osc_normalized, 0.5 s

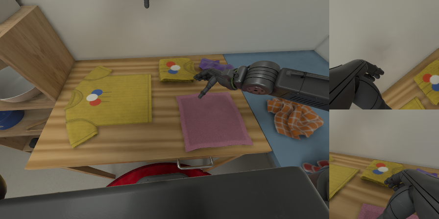R 452 -173 896, 5 62 -79, 100 -8 0, 81, tips 13 -10 103, 18 89 104, 3 90 105, -11 90 102, -24 88 86. L 581 -3 1136, 0 0 -100, -100 0 0, 81, tips 13 10 103, 18 -89 104, 3 -90 105, -11 -90 102, -24 -88 86. Base. Head -6 57. Camera 123 -9 1265, 54 -5 -84, -10 -100 0

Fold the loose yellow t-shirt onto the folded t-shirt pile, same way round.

[-0.147, 0.364, 0.120, -0.571, -0.067, 0.375, -1.00, 0.000, 0.000, 0.000, 0.000, 0.000, 0.000, 0.000, 0.000, 0.000, 0.000, 0.000, 0.000, 0.000, 0.000, 0.000, 0.000, 0.000, 0.000, 0.000, 0.000, 0.000, -1.00, 0.000, 0.000, 0.000, 0.000, 0.000, 0.000, 0.000, 0.000, 0.000, 0.000, 0.000, 0.000, 0.000, 0.000, 0.000, 0.000, 0.000, 0.000, 0.000, 0.000]
